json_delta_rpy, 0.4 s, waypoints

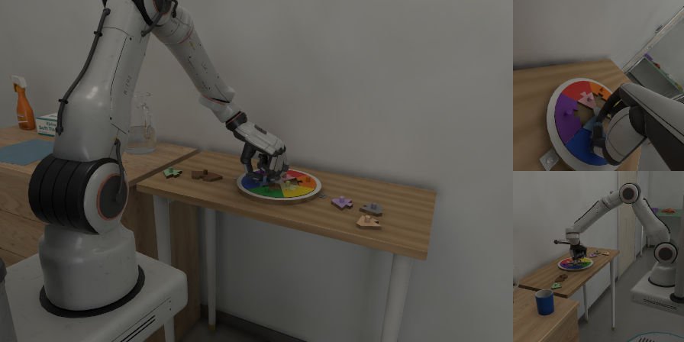R 665 12 19, 1 -2 -100, 45 -89 2, 1, tips 25 50 154, 26 80 157, 9 64 88, -15 61 79, -31 59 72. Base. Camera -297 -545 469, 80 49 -35, 53 -85 2

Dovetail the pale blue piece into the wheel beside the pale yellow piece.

{"arm": {"position": {"x": 0.1, "y": 0.1, "z": 0.6}, "grip": 0.04, "thumb": {"thumb_x": -0.1, "thumb_y": -4.3, "thumb_z": 0.2}, "index": {"index_x": -0.2, "index_y": 4.0, "index_z": 0.3}, "middle": {"middle_x": 0.0, "middle_y": -0.4, "middle_z": 0.2}, "ring": {"ring_x": 0.1, "ring_y": -0.2, "ring_z": 0.0}, "little": {"little_x": 0.8, "little_y": -0.4, "little_z": 0.4}}}
